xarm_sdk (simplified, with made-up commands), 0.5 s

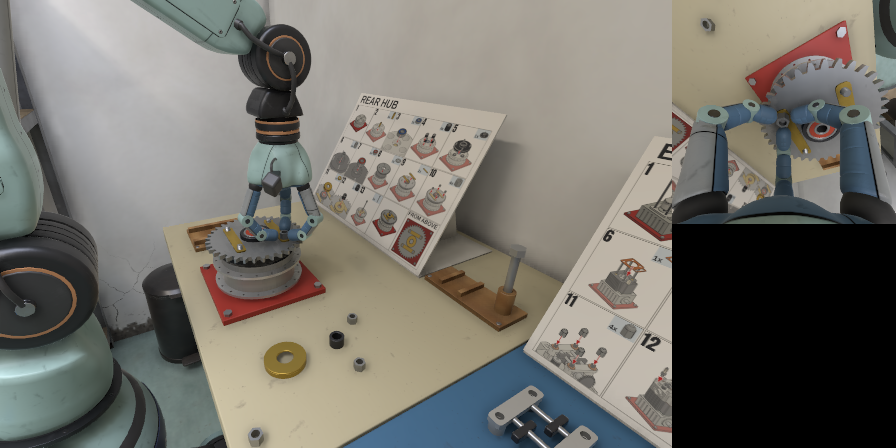R 265 -4 92, 0 0 -100, -50 87 0, 19, tips 0 -17 132, 15 8 133, -15 8 132. Base. Camera 66 -462 345, 49 76 -42, 84 -54 1
arm.set_servo_cartesian([264.5, -4.3, 92.3, 179.9, -0.3, -150.2])
arm.set_gripper_position(111)
arm.move_thumb(0.0, -17.4, 132.4)
arm.move_index(14.9, 8.4, 132.6)
arm.move_middle(-15.3, 8.3, 132.3)
base.move(0.0, 0.0, 0.0)

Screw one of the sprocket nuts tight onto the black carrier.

arm.set_servo_cartesian([264.4, -4.2, 92.3, 179.9, -0.3, -136.3])
arm.set_gripper_position(112)
arm.move_thumb(0.0, -17.3, 132.3)
arm.move_index(14.8, 7.7, 132.0)
arm.move_middle(-15.0, 8.3, 132.2)
